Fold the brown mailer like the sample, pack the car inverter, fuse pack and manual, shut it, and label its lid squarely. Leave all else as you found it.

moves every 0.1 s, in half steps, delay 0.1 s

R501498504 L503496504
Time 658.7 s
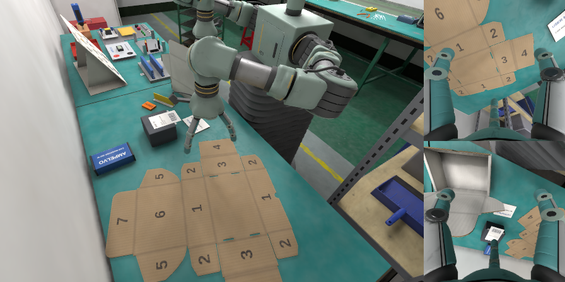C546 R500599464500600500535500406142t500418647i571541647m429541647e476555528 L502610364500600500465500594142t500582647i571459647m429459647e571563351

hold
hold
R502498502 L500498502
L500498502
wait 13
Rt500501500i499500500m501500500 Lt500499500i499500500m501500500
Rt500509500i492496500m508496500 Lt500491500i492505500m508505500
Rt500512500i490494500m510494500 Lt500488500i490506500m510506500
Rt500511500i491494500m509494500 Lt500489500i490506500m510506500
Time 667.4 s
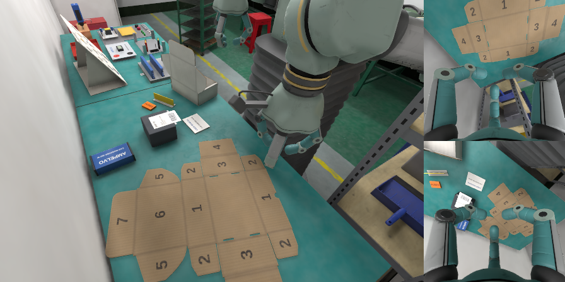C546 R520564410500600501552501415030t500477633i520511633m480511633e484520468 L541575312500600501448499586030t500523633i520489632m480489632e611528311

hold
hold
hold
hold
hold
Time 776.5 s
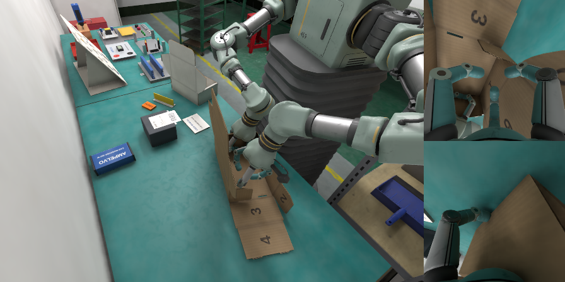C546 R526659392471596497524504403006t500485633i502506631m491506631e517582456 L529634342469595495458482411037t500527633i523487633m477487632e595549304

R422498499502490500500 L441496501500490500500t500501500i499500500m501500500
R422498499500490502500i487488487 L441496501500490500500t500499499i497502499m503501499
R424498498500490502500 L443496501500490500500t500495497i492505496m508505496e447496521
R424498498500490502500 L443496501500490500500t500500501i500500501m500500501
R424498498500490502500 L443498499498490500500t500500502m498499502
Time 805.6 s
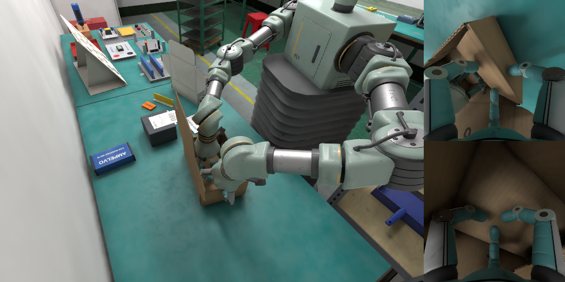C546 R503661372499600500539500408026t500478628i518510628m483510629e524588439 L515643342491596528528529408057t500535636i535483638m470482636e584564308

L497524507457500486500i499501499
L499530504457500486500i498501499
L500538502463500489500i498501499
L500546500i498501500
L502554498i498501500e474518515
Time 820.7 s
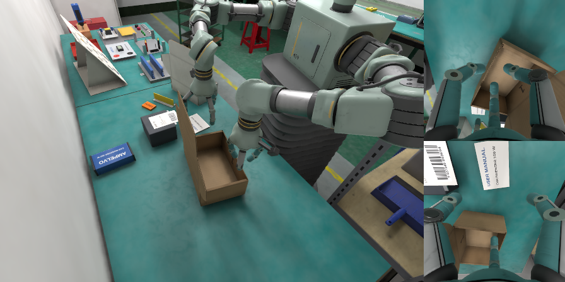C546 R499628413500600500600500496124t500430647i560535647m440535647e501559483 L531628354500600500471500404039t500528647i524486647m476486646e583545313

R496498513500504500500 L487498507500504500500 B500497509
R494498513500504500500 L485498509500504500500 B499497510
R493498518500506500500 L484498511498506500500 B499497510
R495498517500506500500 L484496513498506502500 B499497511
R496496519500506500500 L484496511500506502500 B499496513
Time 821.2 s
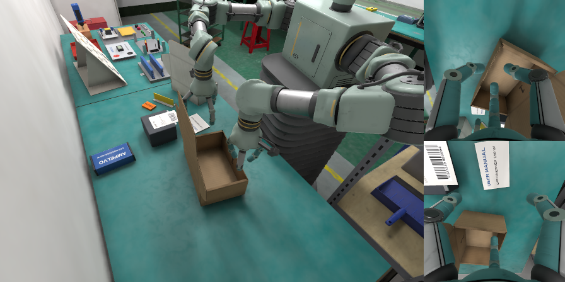C546 R499628413500600500600500496124t500430647i560535647m440535647e499559483 L530628354500600500471500404040t500528647i524486647m476486646e584545315

R496498519500506500500 L480498510500506500500 B499496514
R494498520500508500500 L480498512500508500500 B499496515
R492498522500508500500 L476496515500508500500 B499495515
R492498522500508500500 L476496515500508500500 B499495517
R492496524500508500500 L474496515500508500500 B499495517
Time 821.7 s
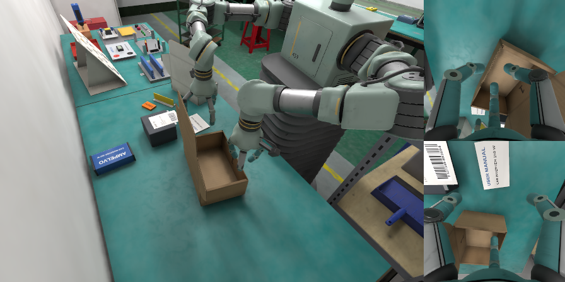C546 R499628413500600500600500496124t500430647i560535647m440535647e496560483 L531628353500600500471500404040t500528647i524486647m476486646e587545317

R493496526498508500500 L472496516500510500500 B498495518
R493498526500510500500 L472498514500510500500 B498494519
R493498528500510500500 L471496518500510500500 B498494520
R491498528500510500500 L471496518498510500500 B499494520
R487498529500510500500 L469498518500510500500 B499494521
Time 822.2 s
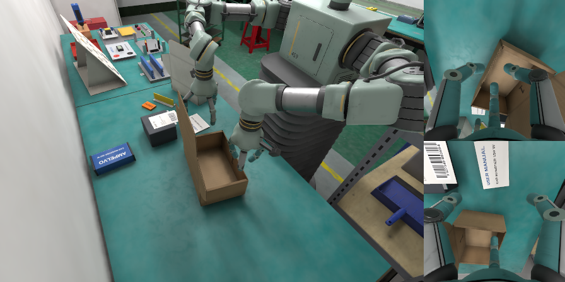C546 R500628413500600500600500496124t500430647i560535647m440535647e493560483 L531628353500600500471500404040t500528647i524486647m476486646e589545322

R489498529500510500500 L467498519500510502500 B499494522
R489498529500510500500 L465498519500510502500 B498493522
R490496531500512500500 L465496519500510502500 B498493522
R490496533500512500500 L465496521498512500500 B498493523
R488496535500512500500 L465496521500512500500 B498493524
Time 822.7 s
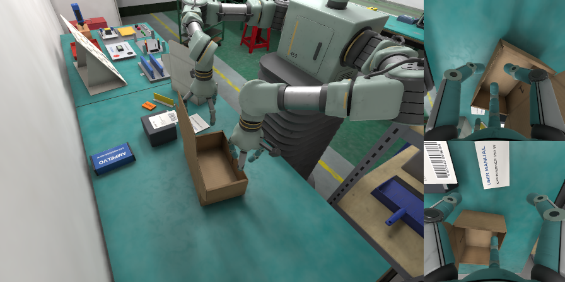C546 R499628413500600500600500497124t500430647i560535647m440535647e489560482 L531628353500600500472500404040t500528647i524486647m476486646e592545326

R488498533500512500500 L463498519500512500500 B498493525
R488498533500512500500 L463498519500512500500 B498493525
R488498533500512500500 L461498520500512500500 B498493525
R488498533500512500500 L461498522500512500500 B498492526
R488498535500512502500 L461496522500512500500 B498492526
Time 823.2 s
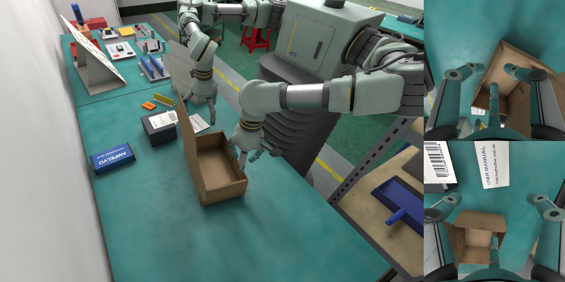C546 R500628413501600500600499497124t500430647i560535647m440535647e485560481 L531628353500600500472500404040t500528647i524486647m476486646e595546332

R486498535500514502500 L459496522498514500500 B498492526
R486498535500514500500 L459498522498514500500 B498492526
R486496535500514500500 L459498522500514502500 B498492527
R488498535500512500500 L459498522500512502500 B498492527
R488498535500512500500 L461496520500512500500 B498492527
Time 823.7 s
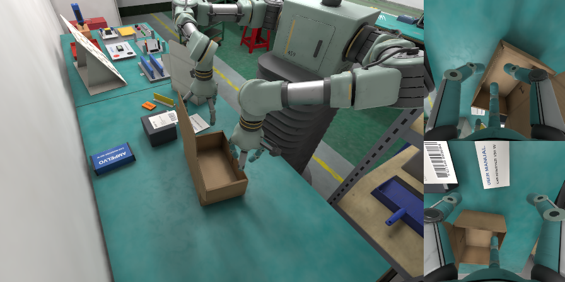C546 R500628413500600500600500497124t500430647i560535647m440535647e480560480 L531628353500600500472500404040t500528647i524486647m476486646e597546339

R488498535500514500500 L461496520500514500500 B498492527
R486498535500514500500 L459498520500514500500 B498492527
R486498535500514500500 L459498522500514500500 B498492527
R486496535500512500500 L459498522500514500500 B498492527
R488496535500512500500 L459498522500512500500 B498492527
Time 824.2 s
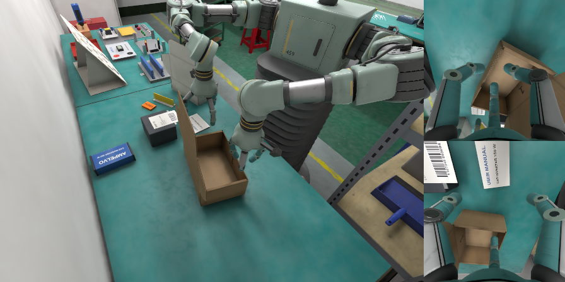C546 R500628412500600500600500497124t500430647i560535647m440535647e475561478 L532628353501600500472500404040t500528647i524486647m476486646e599547346

R488496535500514500500 L459498522500512502500 B498492526
R488498533500514500500 L459498522498512502500 B498492526
R486498535500514500500 L461496520498514502500 B498492526
R488498533500512500500 L461496520500514500500 B498492526
R488498533500512500500 L463498519500514500500 B498493526
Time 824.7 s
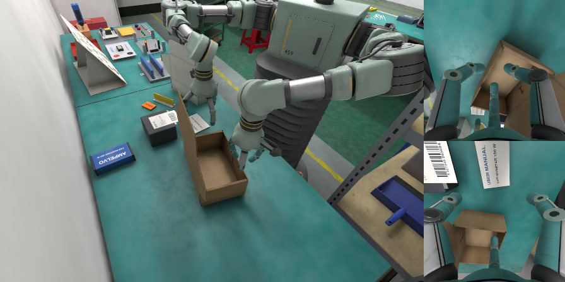C546 R500628413500600500600500497124t500430647i560535647m440535647e470561476 L531628353500600500472500404040t500528647i524486647m476486646e600548353

R490498533500512500500 L463498519500512500500 B498493526
R490498533500512500500 L465498519500512500500 B498493525
R490496533500512502500 L465498519500512500500 B498492524
R488496533500512500500 L465498519500512500500 B499493524
R490496531500512500500 L465498519500512500500 B499493524
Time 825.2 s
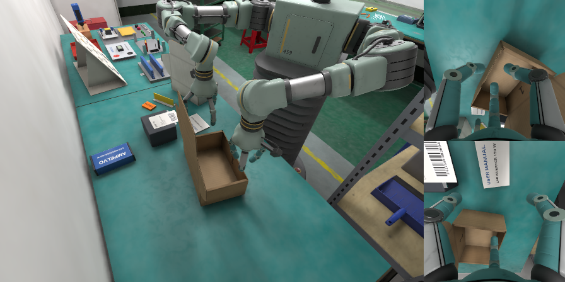C546 R500628413500600500600500497124t500430647i560535647m440535647e466562474 L532628353501600500472500404040t500528647i524486647m476486646e600550359

R489498529500512500500 L465496517500510502500 B498493523
R491498528500510500500 L467496517500510502500 B498493522
R492498530500510502500 L469496518498510502500 B498494522
R491496528500510500500 L471496518498510500500 B499494521
R493498526500510500500 L471498516500510500500 B498494520
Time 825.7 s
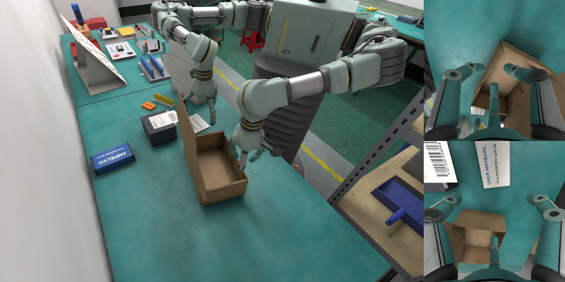C546 R500628413500600500600500498124t500430647i560535647m440535647e462562472 L532628353500600500472500404040t500528647i524486647m476486646e600551365

R492496524500510500500 L472498516500510500500 B499494519
R490498524500510500500 L472498516500510500500 B498494519
R492496524500510500500 L474498515500510500500 B499495519
R492498524500508500500 L474498515500510500500 B498495518
R494496524500508500500 L478496514500508500500 B499495516
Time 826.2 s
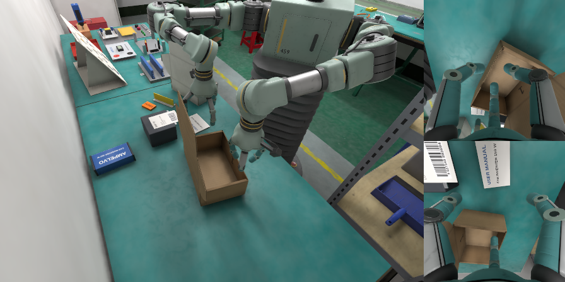C546 R500628412500600500600500497124t500430647i560535647m440535647e459563470 L531628353500600500472500404040t500528647i524486647m476486646e598553370

R496498519500508502500 L478498512500508502500 B499495515
R494496520500508500500 L478496512498506502500 B499496515
R495498517500506500500 L480498512500508500500 B499496514
R495496517500506500500 L484496511500506500500 B499496513
R497496517500506500500 L486496511500506500500 B499496512
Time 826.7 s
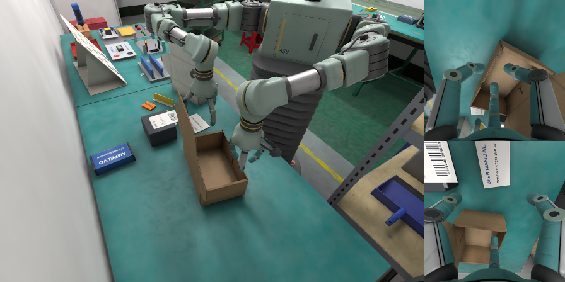C546 R500628412500600500600500497124t500430647i560535647m440535647e457563468 L531628353500600500471500404040t500528647i524486647m476486646e597554375

R495498515500506500500 L486498511500506500500 B499497511
R497498515500506500500 L488498511 B499497510
R498498513 L489498508500504500500 B499497509
R498496511500504502500 L491498508500504500500 B499498508
R498496511 L491498508 B500498507
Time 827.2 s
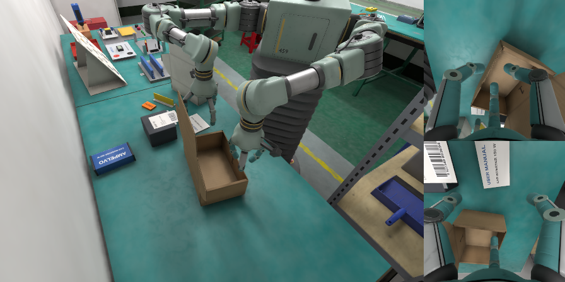C546 R500628413500600500600500497124t500430647i560535647m440535647e455564467 L531628353500600500472500404040t500528647i524486647m476486646e596554378

R500496508500504500500 L493498505498504502500 B500498506
R500498508 L495498505 B500498505
B499499504
R501498506 L499496506500502500500
R503496506 B500500502
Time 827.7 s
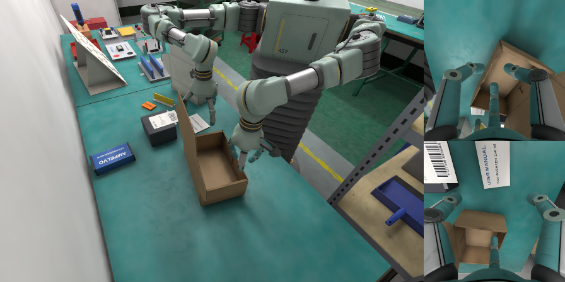C546 R499628413501600500600499497124t500430647i560535647m440535647e455564467 L531628353500600500471500404040t500528647i524486647m476486646e596555379

R503496504500502502500
L502498502
hold
R502498502500500500500
hold
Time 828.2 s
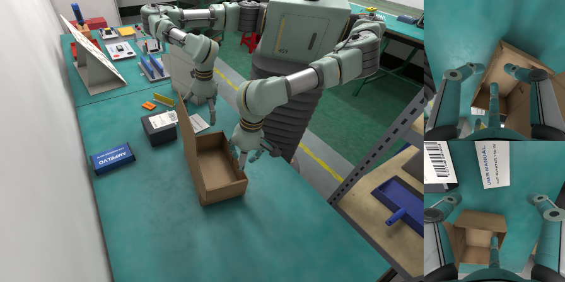C546 R500628412500600500600500496124t500430647i560535647m440535647e455564466 L531628353500600500471500404040t500528647i524486647m476486646e596555379

hold
hold
R502498502500498500500 L506498499
R505498505500486502500 L520498488
R505498515501472504500 L535498473
R486496535501460506500 L550496462
